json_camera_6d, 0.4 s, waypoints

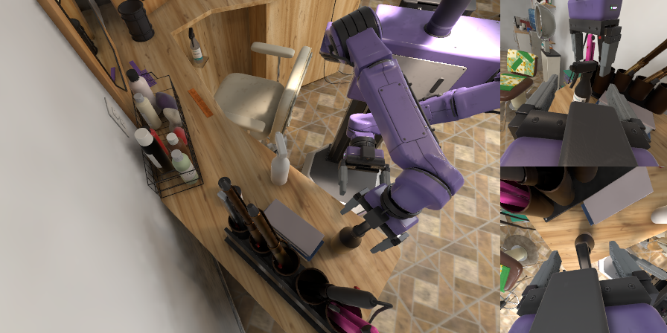R 262 144 596, -17 56 81, -50 -76 42, 94. L 294 66 657, -17 88 -45, -98 -13 13, 94. Camera 812, -5 -46 -89
{"right": {"position": [0.262, 0.144, 0.596], "rotation": [-0.846, 0.333, -0.416, -0.503, -0.756, 0.419], "gripper": 0.094}, "left": {"position": [0.294, 0.066, 0.657], "rotation": [-0.055, -0.464, -0.884, -0.984, -0.125, 0.127], "gripper": 0.094}}

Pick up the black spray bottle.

{"right": {"position": [0.261, 0.151, 0.606], "rotation": [-0.837, 0.347, -0.423, -0.520, -0.745, 0.418], "gripper": 0.094}, "left": {"position": [0.294, 0.066, 0.657], "rotation": [-0.055, -0.464, -0.884, -0.984, -0.125, 0.127], "gripper": 0.094}}
